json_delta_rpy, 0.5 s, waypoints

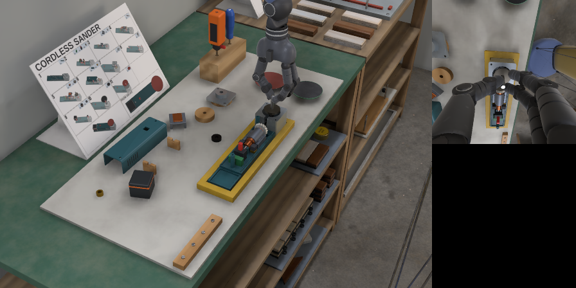R 564 -316 133, -3 9 -100, -95 31 6, 4, tips 0 -13 176, 15 17 178, -15 10 177. Base. Camera 438 1167 1158, 15 -76 -63, -98 -19 0

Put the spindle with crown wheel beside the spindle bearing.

{"arm": {"position": {"x": 0.7, "y": 0.1, "z": -6.9}, "grip": 0.00, "thumb": {"thumb_x": 0.0, "thumb_y": 8.4, "thumb_z": -3.4}, "index": {"index_x": 0.0, "index_y": 0.3, "index_z": 0.1}, "middle": {"middle_x": 0.0, "middle_y": -10.5, "middle_z": -4.4}}, "base": {"forward": -0.1, "left": -0.1, "turn_left": 0.0}}
